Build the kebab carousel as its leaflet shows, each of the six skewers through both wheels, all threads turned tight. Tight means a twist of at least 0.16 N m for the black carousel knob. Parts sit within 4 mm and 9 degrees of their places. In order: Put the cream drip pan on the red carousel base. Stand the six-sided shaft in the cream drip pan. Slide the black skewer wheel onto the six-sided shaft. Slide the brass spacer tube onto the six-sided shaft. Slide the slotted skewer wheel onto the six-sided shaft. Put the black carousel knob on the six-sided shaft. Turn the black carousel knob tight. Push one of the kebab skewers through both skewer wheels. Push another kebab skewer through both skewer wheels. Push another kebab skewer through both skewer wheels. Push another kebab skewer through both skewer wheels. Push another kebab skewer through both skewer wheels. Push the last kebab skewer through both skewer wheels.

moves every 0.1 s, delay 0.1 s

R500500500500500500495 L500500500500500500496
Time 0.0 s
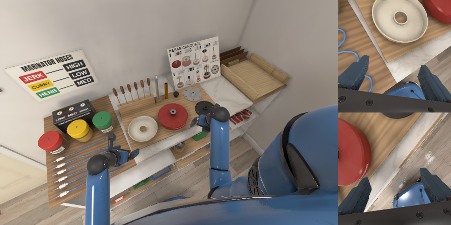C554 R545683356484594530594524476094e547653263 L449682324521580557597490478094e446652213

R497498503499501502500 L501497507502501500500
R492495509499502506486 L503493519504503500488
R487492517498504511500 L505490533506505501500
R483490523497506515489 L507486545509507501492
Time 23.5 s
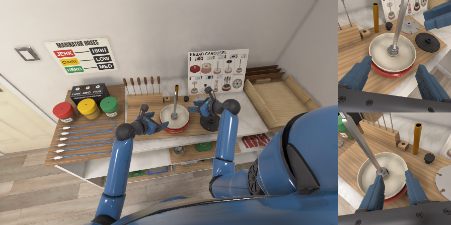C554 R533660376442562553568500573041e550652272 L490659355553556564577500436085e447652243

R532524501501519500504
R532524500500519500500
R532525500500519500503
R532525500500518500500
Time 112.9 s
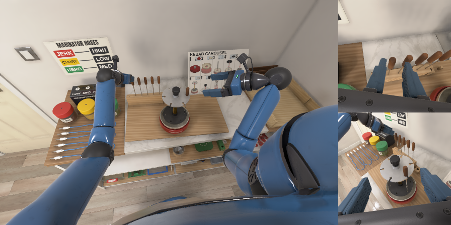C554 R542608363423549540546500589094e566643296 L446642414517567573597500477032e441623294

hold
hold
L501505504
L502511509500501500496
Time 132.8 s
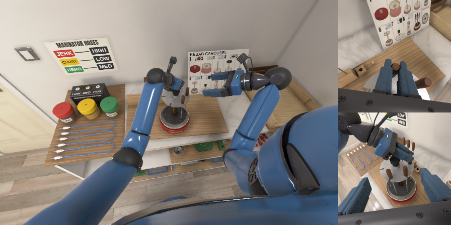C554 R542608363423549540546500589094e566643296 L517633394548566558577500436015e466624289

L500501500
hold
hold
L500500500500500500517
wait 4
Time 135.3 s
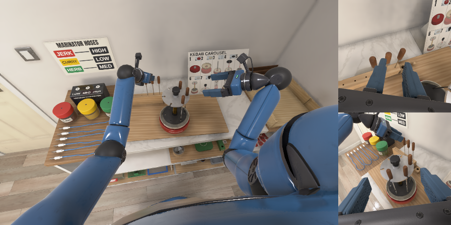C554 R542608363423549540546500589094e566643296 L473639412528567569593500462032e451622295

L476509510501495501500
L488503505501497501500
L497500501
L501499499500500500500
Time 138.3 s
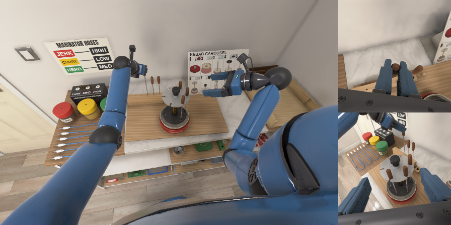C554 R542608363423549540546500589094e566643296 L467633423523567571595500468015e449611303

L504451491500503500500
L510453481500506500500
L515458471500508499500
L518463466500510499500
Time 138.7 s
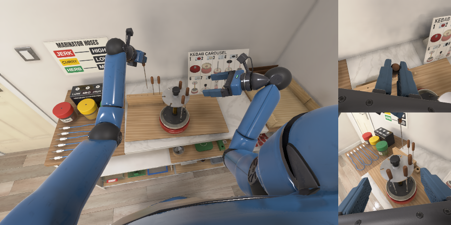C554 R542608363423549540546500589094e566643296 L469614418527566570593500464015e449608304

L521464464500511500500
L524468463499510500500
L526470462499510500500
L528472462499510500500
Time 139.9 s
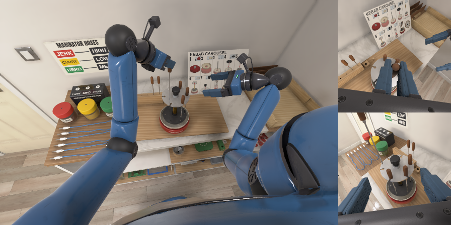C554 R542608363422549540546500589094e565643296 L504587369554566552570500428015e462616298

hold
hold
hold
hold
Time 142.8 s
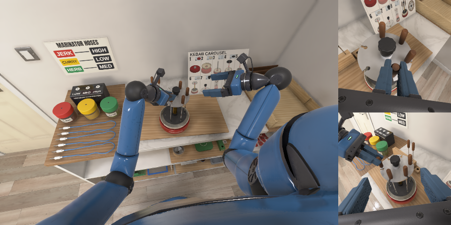C554 R542608363423549540546500589094e566643296 L505629367554566552569500427015e457638275

hold
L499502500
L499504500
L500505500
L500505500
L500505500
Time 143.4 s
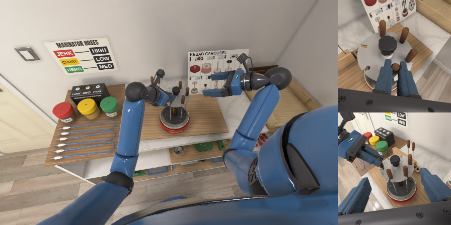C554 R542608363423549540546500589094e566643296 L505631368554566551569500427015e457638274

L500505500
L500505499
L500506499
L500504500
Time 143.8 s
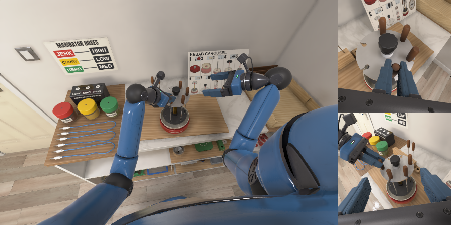C554 R542608363423549540546500589094e566643296 L505633368554566551569500427015e457639273

hold
hold
L500500500500500500517
hold
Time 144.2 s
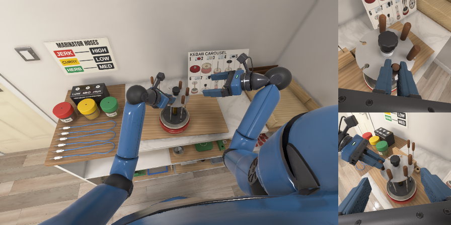C554 R542608363423549540546500589094e566643296 L505634368554566551569500427015e457639273

hold
hold
hold
hold
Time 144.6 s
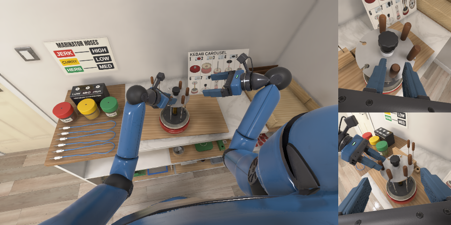C554 R542608363423549540546500589094e566643296 L505635368554566551569500427032e457639273

L498487497
L494476497500499500500
L488477506500497500500
L481486517500494500500
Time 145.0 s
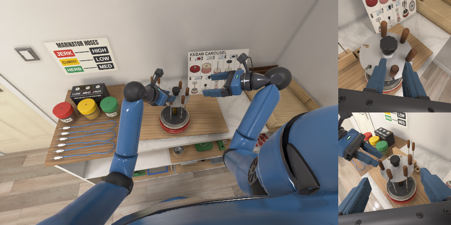C554 R542608363423549540546500589094e566643296 L504629367554566552569500428032e457638274

L475499530500491500500
L472513540500489500500
L473517546500489500500
L474518547500489500500
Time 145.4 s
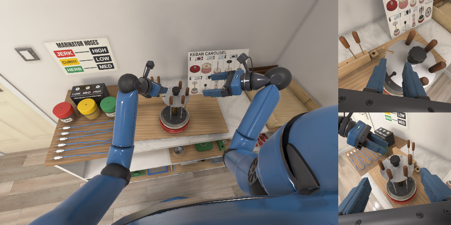C554 R542608363423549540546500589094e566643296 L493630382546566559579500438032e455635280

L475517547500488500500
L475517547501488500500
L475516546501488500500
L476516544500489500500
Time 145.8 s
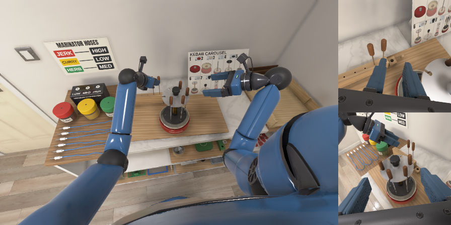C554 R542608363423549540546500589094e566643296 L482637403536567566588499453032e452627289

L481513536501491500500
L486509525501493500500
L492504512
hold
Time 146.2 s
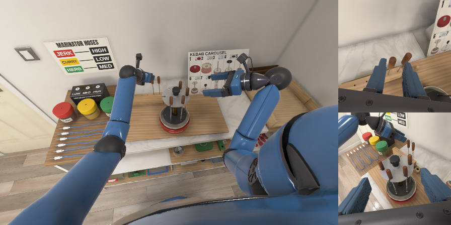C554 R542608363423549540546500589094e566643296 L475642416528566569593499463032e451618297

hold
L501500499
L501501501
L502506504500500501500
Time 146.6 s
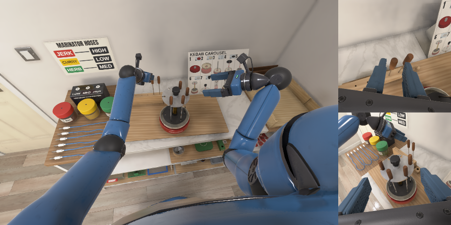C554 R542608363423549540546500589094e566643296 L474642417528566570593499464032e451618298

L504511508500500501495
L505515510
L505516511500500500493
L504515510
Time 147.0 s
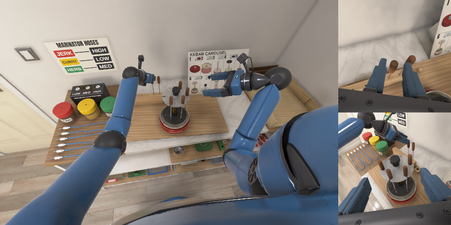C554 R542608363423549540546500589094e566643296 L476648421527567570593500464029e452615300

L503510508
L501505504
hold
hold
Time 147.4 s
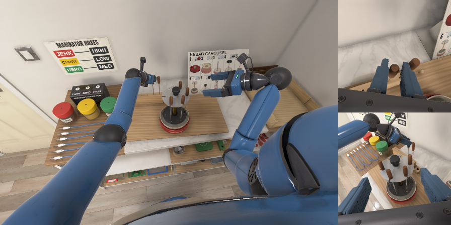C554 R542608363423549540546500589094e566643296 L477652424527567570593500464025e453609303

L500500499500500500482
L500500499
hold
hold
hold
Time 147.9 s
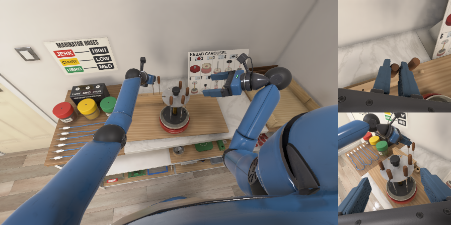C554 R542608363423549540546500589094e566643296 L477652424527567570593500464017e453610303

hold
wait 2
L500488500
L500477500
L500469500
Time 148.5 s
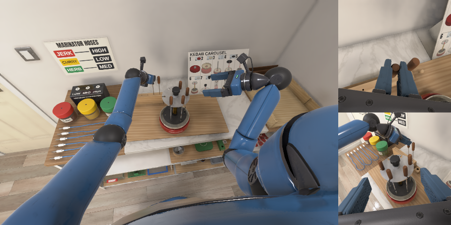C554 R542608363423549540546500589094e566643296 L477650424527566570593500464016e453610303

L500465499
L500462499
L500461500
L502456498
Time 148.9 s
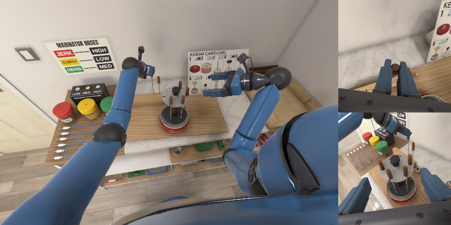C554 R542608363423549540546500589094e566643296 L477635423527566570593500464016e453608304

L506452494500502500500
L513453486500504500500
L519457477500506500500
L524461472500508500500
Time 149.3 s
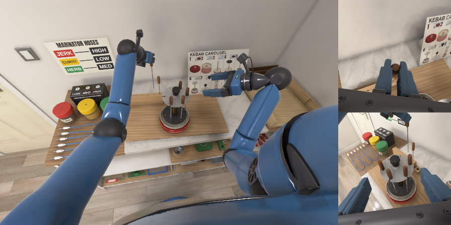C554 R542608363423549540546500589094e566643296 L480615420529566569592500461016e454605306

L526463470500509500500
L527465469500509500500
L528468468500509500500
L529470468500508500500
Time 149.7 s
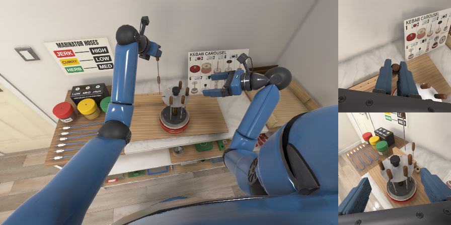C554 R542608363422549540546500589094e566643296 L489600409536566566588501452016e458606305

L528473469500508499500
L521485476500506499500
L514498485499504500500
L506503493
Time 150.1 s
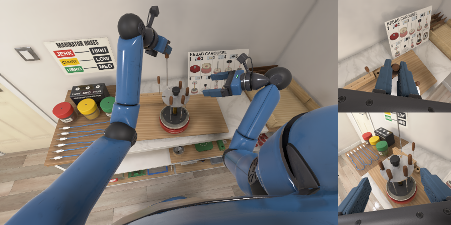C554 R542608363422549540546500589094e566643296 L501588395544565561581501441016e463606304

L501501499500501500500
hold
L500500500
hold
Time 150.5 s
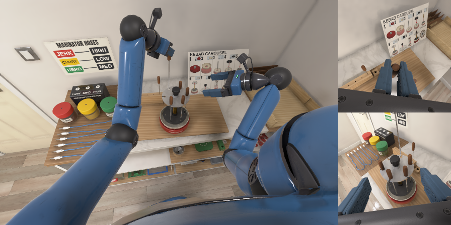C554 R542608363423549540546500589094e566643296 L503589393545566560580500440016e463607303

L501501499
L501502499500500499500
L500504499
L499505500
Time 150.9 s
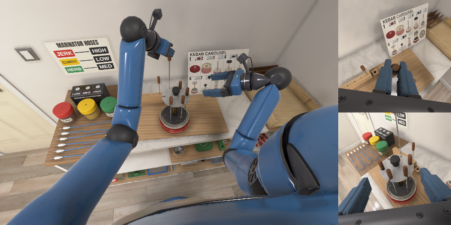C554 R542608363423549540546500589094e566643296 L503589393546566560580500440016e463607303

L500506500
L500506500
L500504499
hold
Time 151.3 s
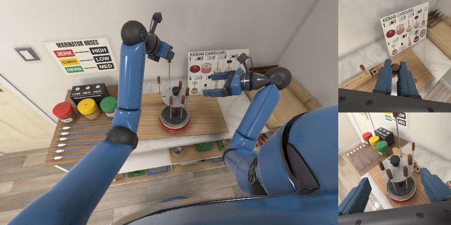C554 R542608363423549540546500589094e566643296 L503592393546566560580500440016e463609302

hold
L500510500
L500522500
L500532500
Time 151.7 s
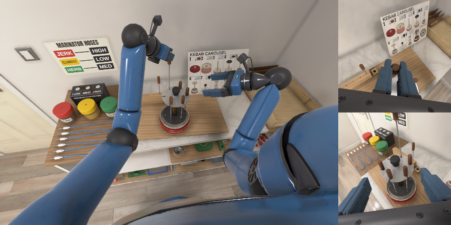C554 R542608363423549540546500589094e566643296 L503595393546566560580500440016e463610301

L499537499
L499540499
L500540499
L500540499
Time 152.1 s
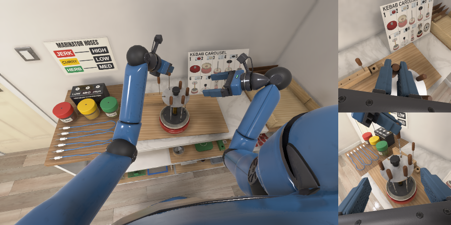C554 R542608363423549540546500589094e566643296 L503612393546566560580500440016e461619295

L500538499500500501500
L500531500
L500523500
L500512499
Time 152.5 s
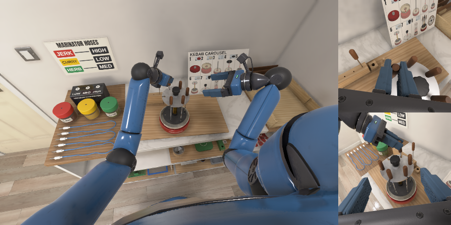C554 R542608363423549540546500589094e566643296 L503626393545566560580500440016e460626289

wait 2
L500499500
hold
L499501500
L499502500
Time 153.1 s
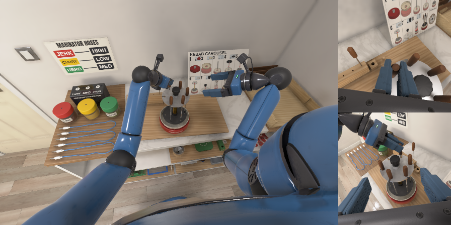C554 R542608363423549540546500589094e566643296 L503629393545566560580500440016e460627288

L500504500500500499500
L500505500
L500505500
L500505499
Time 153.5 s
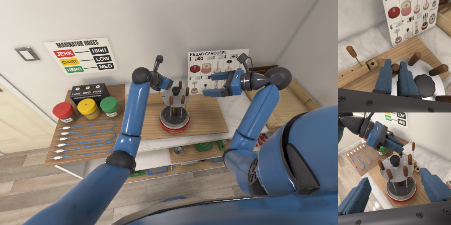C554 R542608363423549540546500589094e566643296 L503631393546566560580500440016e459627288

L500505499
L500505500
L500505500
L500503499
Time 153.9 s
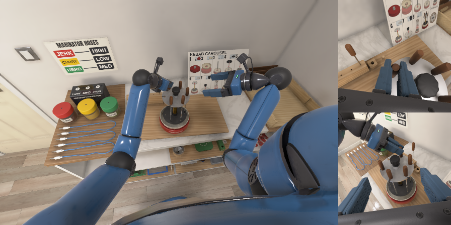C554 R542608363423549540546500589094e566643296 L503634393546566560580499440016e459628287

hold
hold
L500500500
L500500500500500500517
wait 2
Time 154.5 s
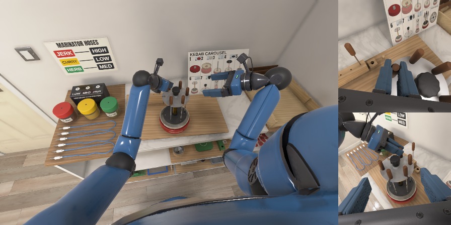C554 R542608363423549540546500589094e566643296 L503634393546566560580500440016e459628287

hold
hold
hold
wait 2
L498490498
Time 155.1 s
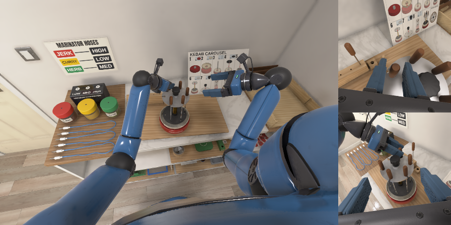C554 R542608363423549540546500589094e566643296 L503634393546566560580500440033e459628287

L497481498
L496479506500498500500
L494483515500496500500
L488494523500494501500
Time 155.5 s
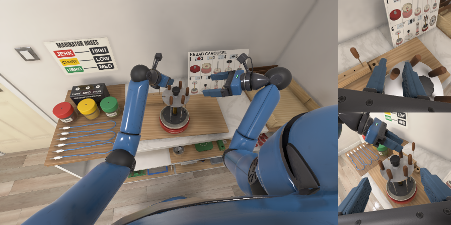C554 R542608363423549540546500589094e566643296 L502627395545566561581499441033e459626289

L481507527500492501500
L477517529500492500500
L476523529500493500500
L476527528500493500500
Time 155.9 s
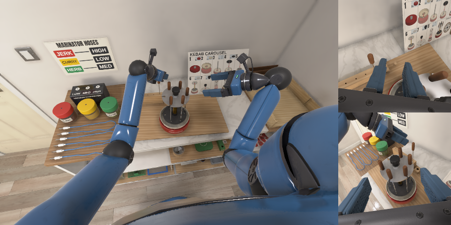C554 R542608363423549540546500589094e566643296 L493631407537566565587500450033e458621294

L478525526500493500500
L483520520500494500500
L488513514500496501500
L494506507
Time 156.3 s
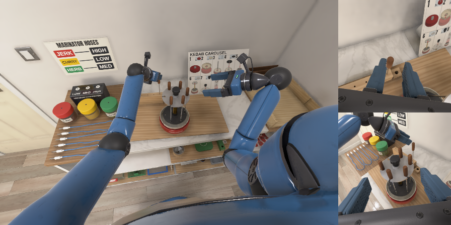C554 R542608363423549540546500589094e566643296 L486641416532567567591499458033e456616299

hold
L500500499
hold
L501501500
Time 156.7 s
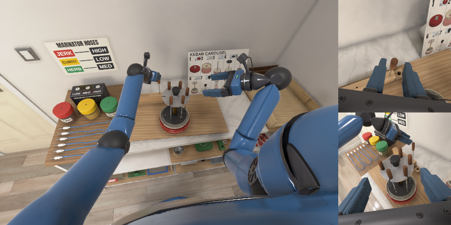C554 R542608363423549540546500589094e566643296 L484642418530567568591500459033e455614300

L502506504
L503511507501500499495
L505515510
L505517511500500500493
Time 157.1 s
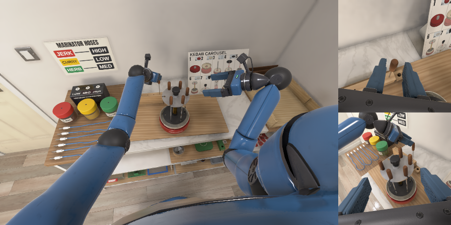C554 R542608363423549540546500589094e566643296 L485646420531566568591500459032e456613301

L505514510
L504511507
L502506503
hold
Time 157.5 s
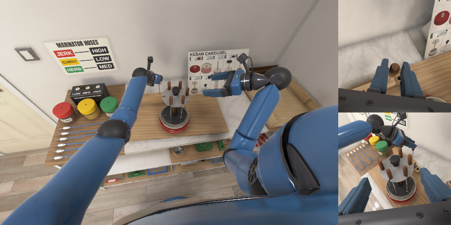C554 R542608363423549540546500589094e566643296 L487652424531566568591500459026e457605305

hold
L499499499500499499482
hold
L500500500500500500500
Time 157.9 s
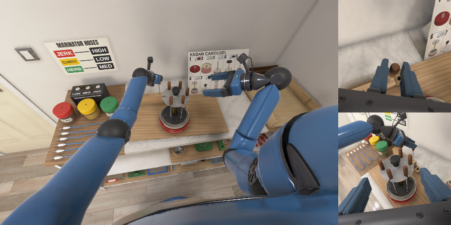C554 R542608363423549540546500589094e566643296 L487652424531566569592499460026e457605305

hold
hold
hold
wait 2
L500489500
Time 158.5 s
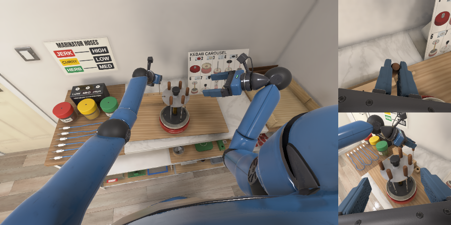C554 R542608363423549540546500589094e566643296 L487652424531566568591500460016e457605305

L500478500
L500470500
L500466500
L500464500
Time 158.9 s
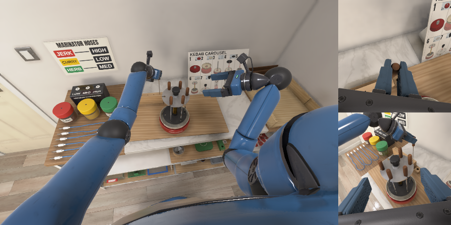C554 R542608363423549540546500589094e566643296 L487642424531566568592500460016e457605305

L500463499
L500459498
L500454495500501500500
L501454486500503500500
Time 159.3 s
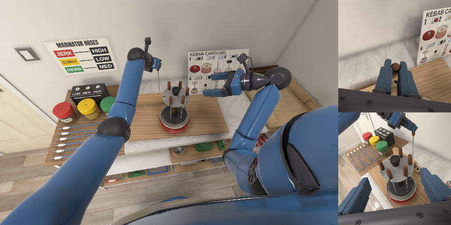C554 R542608363423549540546500589094e566643296 L487627424531566569592500460016e457604306

L502457476500506500500
L503459470500507500500
L503460467500507500500
L504465464500507500500
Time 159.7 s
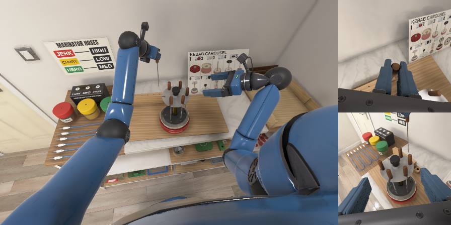C554 R542608363422549540546500589094e566643296 L488605413536566566588500452016e457605305

L505467462500507500500
L508470460500508500500
L511475458499508500500
L515480457499507500500
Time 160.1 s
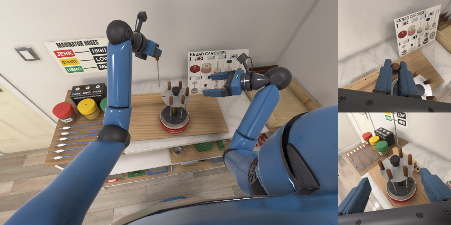C554 R542608363422549540546500589094e566643296 L490591396543565563582501443016e456609303

L518486458500507500500
L515498469500506500500
L509507483
L504507493
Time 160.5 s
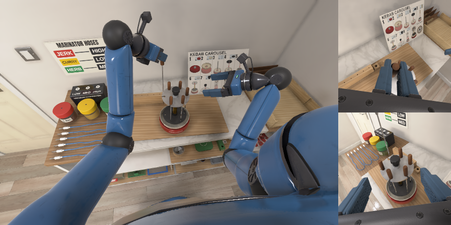C554 R542608363422549540546500589094e566643296 L496587381548565559577501436016e459613300

hold
hold
hold
L500500499
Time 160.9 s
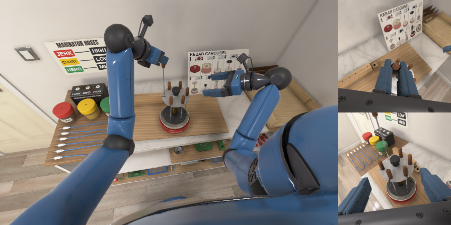C554 R542608363423549540546500589094e566643296 L497589380548566558577500436016e459615299

L500501499
L500502499499500499500
L500504499
L500505500
